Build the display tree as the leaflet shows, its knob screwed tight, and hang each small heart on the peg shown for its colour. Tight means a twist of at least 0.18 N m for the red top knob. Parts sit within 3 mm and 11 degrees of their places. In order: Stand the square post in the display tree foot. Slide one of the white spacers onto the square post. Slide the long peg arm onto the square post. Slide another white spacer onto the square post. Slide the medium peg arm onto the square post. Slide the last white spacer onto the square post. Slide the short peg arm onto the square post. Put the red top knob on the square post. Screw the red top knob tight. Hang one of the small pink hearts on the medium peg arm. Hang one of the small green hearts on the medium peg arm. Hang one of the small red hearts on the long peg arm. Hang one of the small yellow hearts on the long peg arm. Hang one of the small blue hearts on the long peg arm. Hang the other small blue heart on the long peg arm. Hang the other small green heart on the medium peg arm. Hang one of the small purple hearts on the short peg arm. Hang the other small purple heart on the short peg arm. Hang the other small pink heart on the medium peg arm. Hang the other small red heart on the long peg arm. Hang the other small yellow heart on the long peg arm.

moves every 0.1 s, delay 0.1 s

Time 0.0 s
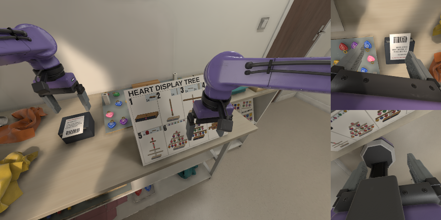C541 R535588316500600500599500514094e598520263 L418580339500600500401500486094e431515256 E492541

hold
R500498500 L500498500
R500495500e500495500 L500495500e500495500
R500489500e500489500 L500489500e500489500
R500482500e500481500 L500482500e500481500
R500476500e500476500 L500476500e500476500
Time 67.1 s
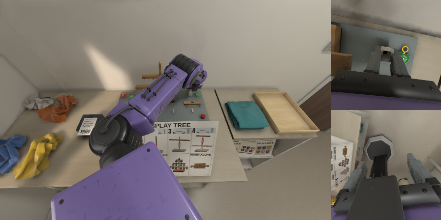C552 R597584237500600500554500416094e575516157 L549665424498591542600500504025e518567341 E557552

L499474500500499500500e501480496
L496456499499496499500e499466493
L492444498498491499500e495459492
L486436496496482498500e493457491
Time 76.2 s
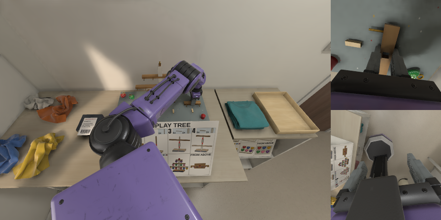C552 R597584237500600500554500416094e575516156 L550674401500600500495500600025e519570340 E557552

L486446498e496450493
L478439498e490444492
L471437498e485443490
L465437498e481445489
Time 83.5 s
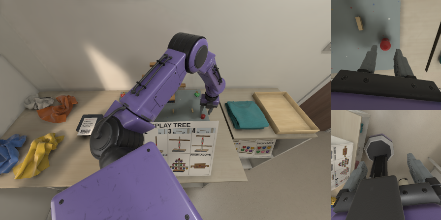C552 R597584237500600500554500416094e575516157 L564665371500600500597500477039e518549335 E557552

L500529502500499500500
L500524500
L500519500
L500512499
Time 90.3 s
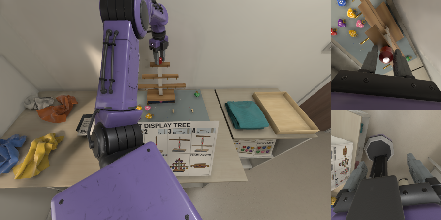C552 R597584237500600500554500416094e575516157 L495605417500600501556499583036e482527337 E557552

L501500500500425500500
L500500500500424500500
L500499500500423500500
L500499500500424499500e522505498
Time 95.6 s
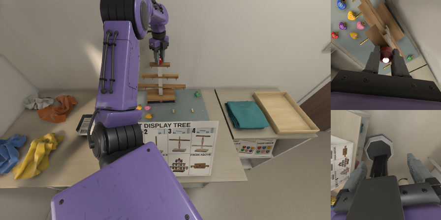C552 R597584237500600500554500416094e575516157 L495605417500600500572500569028e480527338 E557552

L500500500500500500515
L500500500500500500509
hold
hold
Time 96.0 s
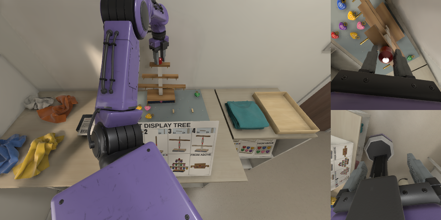C552 R597584237500600500554500416094e575516157 L495605417500600500572500569037e480527338 E557552

L500500499501488500500
L500500499501467500500
L500500500500446500500e521500496
L500499500500434500500
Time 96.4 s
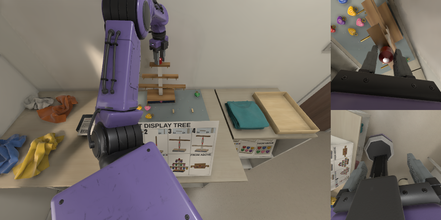C552 R597584237500600500554500416094e575516157 L495605417500600501549500587037e483527337 E557552

L500499500500431500500
L501499500500430500500
L500500500500430499500
L499500500500430499500
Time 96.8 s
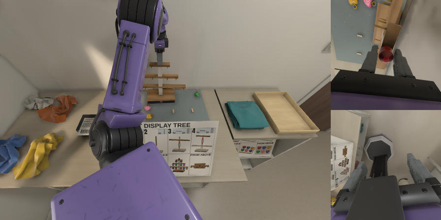C552 R597584237500600500554500416094e575516157 L495605417500600500471500596037e490528336 E557552

L500500500500430500500e520506498
L500500500500430500500
L501500500500430500500
L500500500500430500500
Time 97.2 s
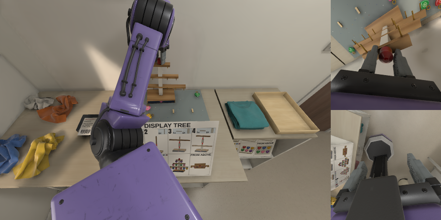C552 R597584237500600500554500416094e575516157 L495605417500600500411499545037e496530335 E557552

L500500500500430499500e515507499
L499500500500430500500
L500500500500430500500
L500500500500430500500
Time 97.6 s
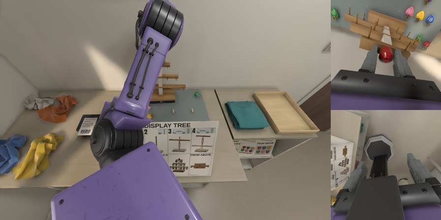C552 R597584237500600500554500416094e575516157 L495605417500600500406500466037e501532335 E557552

L500500500501430500500
L500499500501430499500e511507499
L500499499501430500500
L500500499500430499500
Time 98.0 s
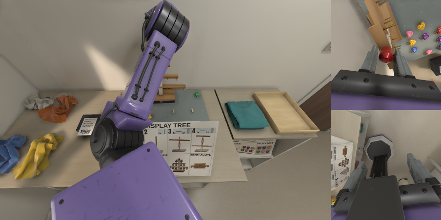C552 R597584237500600500554500416094e575516157 L495605417500600501460501408037e504534335 E557552

L500500500500430500500
L500501500500430499500e507506501
L500500500500442500500
L500500500500464500500
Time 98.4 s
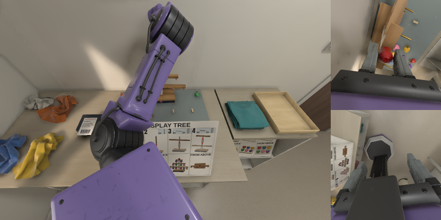C552 R597584237500600500554500416094e575516157 L495605417500600500537500407037e507536335 E557552

L500500500500484500500
hold
hold
hold
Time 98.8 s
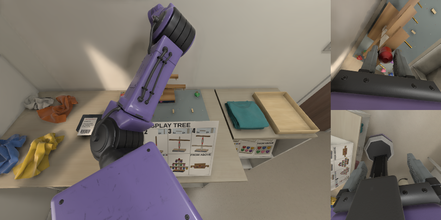C552 R597584237500600500554500416094e575516157 L495605417500600500550500413037e507536335 E557552

L500499500500501500484
hold
hold
L500500499
hold
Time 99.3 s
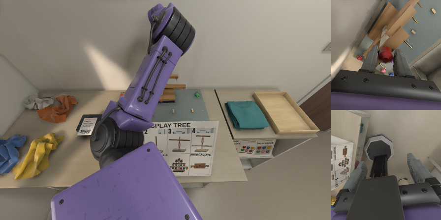C552 R597584237500600500554500416094e575516157 L495605417500600500549500413028e507536335 E557552

hold
L500500500500503500500
L500500500500522500500
L500500500500544500504e496497500
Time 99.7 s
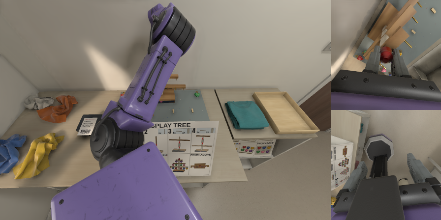C552 R597584237500600500554500416094e575516157 L495605417500600500544500410028e507536335 E557552

L499500500500562500500
L499500500500568500500
L500500500500570500500e493495500
L500500500500570501500
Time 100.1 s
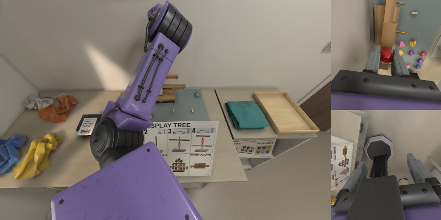C552 R597584237500600500554500416094e575516157 L495605417500600500473500404028e504534335 E557552

L500500500500570501500
L500500500500570500500
L500500500500570500500e490494501
L500500500500570500500
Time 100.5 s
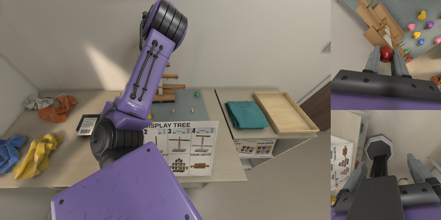C552 R597584237500600500554500416094e575516157 L495605417500600500411500454028e501532335 E557552

L500501500500570500500
L500501500500570500500
L500501500500570501500e488495501
L500501500500571501500
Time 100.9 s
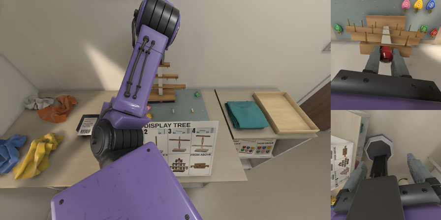C552 R597584237500600500554500416094e575516157 L495605417500600501405500533028e497530335 E557552

L500501500500570501500
L500501500500570500500
L500501500500570500500e484495502
L500501500500570500500
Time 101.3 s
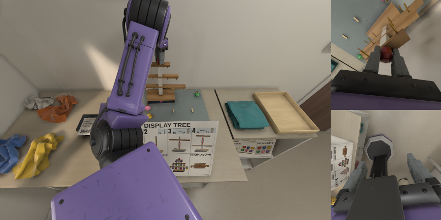C552 R597584237500600500554500416094e575516157 L495605417500600500459500591028e491528336 E557552

L500501500500570501500
L500501500500570501500
L500501500500571500500
L500501500500567500500
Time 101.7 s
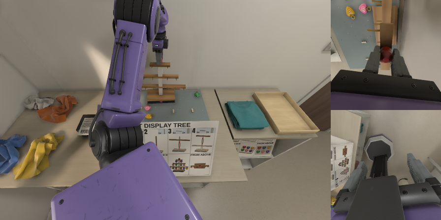C552 R597584237500600500554500416094e575516157 L495605417500600501538500593028e485527337 E557552

L500501500500548500500e487500502
hold
L501500500500508500500
hold
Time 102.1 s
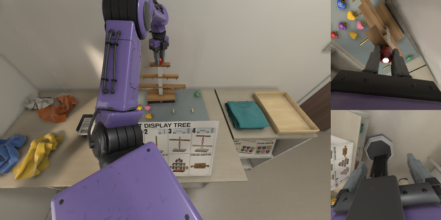C552 R597584237500600500554500416094e575516157 L495605417500600501572500569028e482527337 E557552

hold
hold
L500500500500500500515
L500501500500500500509
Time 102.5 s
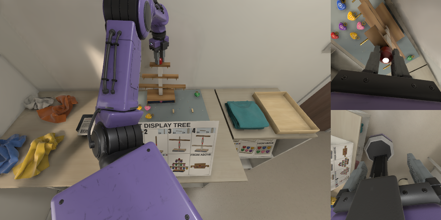C552 R597584237500600500554500416094e575516157 L495605417500600501572500569035e482527337 E557552

hold
L500500500
L500499500500492500500
L499499500500471500500
